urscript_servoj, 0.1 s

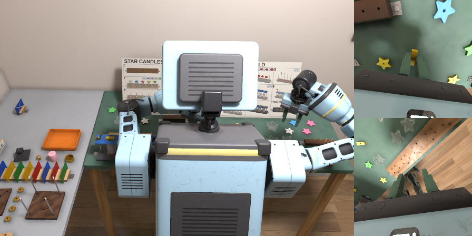R joints 131 80 -72 127 -70 112 -99, 350 -376 251, 0 0 -100, -51 -86 0, 44. L joints 107 16 -83 92 78 -94 54, 503 24 54, 1 0 -100, -35 -94 -1, 12. Torso joints 377. Base. Camera -614 109 1164, 73 0 -68, 1 -100 1
servoj([2.2920, 1.3977, -1.2635, 2.2085, -1.2133, 1.9593, -1.7198]) # right
rq_move(154) # right
servoj([1.8755, 0.2708, -1.4429, 1.6002, 1.3625, -1.6464, 0.9461]) # left
rq_move(226) # left
set_torso([0.377])
set_base([0.000, 0.000, 0.0000])

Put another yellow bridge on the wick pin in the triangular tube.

servoj([1.9145, 0.4240, -1.4098, 1.7939, 1.4392, -1.6924, 0.7343]) # left
rq_move(254) # left
